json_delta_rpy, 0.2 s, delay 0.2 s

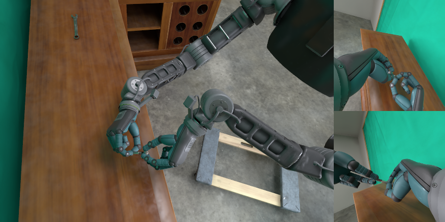R 736 -96 1055, 26 87 -42, 82 3 58, 0, tips 18 35 106, 20 50 107, 6 45 63, -10 43 56. L 699 -72 1087, 58 -59 -57, -52 -80 31, 5, tips 15 -36 124, 24 -56 125, 6 -58 125, -10 -42 58. Base. Camera 827 66 1629, -40 -33 -85, -78 62 13

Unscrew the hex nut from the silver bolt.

{"left": {"position": {"x": -0.1, "y": -0.1, "z": -0.4}, "rotation": {"roll": -11.0, "pitch": 14.3, "yaw": 10.9}, "grip": 0.00, "thumb": {"thumb_x": 0.8, "thumb_y": -1.9, "thumb_z": -0.1}, "index": {"index_x": -0.6, "index_y": 1.8, "index_z": -0.2}, "middle": {"middle_x": 0.5, "middle_y": 1.2, "middle_z": -1.2}, "ring": {"ring_x": 0.0, "ring_y": 0.0, "ring_z": -1.1}}}
